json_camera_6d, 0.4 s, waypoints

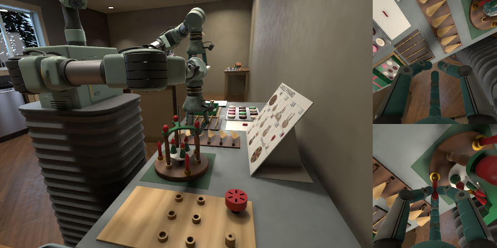R 37 32 769, 4 95 32, -99 7 -8, 8, tips 0 -12 146, 10 6 146, -10 6 146. L 51 -249 944, 4 94 33, -25 33 -91, 14, tips 0 15 147, 13 -8 147, -13 -8 147. Base. Camera 401, -4 -94 -33
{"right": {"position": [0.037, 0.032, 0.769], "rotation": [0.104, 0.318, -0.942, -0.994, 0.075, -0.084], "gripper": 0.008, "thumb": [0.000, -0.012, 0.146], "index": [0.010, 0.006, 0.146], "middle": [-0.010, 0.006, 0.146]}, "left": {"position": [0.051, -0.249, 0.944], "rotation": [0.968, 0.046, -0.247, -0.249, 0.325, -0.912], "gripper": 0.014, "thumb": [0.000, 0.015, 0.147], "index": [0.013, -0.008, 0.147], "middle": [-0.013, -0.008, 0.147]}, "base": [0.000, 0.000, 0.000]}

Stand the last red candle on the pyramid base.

{"right": {"position": [0.040, 0.043, 0.773], "rotation": [0.104, 0.320, -0.942, -0.994, 0.077, -0.083], "gripper": 0.000, "thumb": [0.000, 0.002, 0.138], "index": [-0.007, -0.004, 0.134], "middle": [0.007, -0.004, 0.134]}, "left": {"position": [0.051, -0.249, 0.945], "rotation": [0.970, 0.045, -0.239, -0.240, 0.330, -0.913], "gripper": 0.014, "thumb": [0.000, 0.015, 0.147], "index": [0.013, -0.008, 0.146], "middle": [-0.013, -0.008, 0.146]}, "base": [0.000, 0.000, 0.000]}
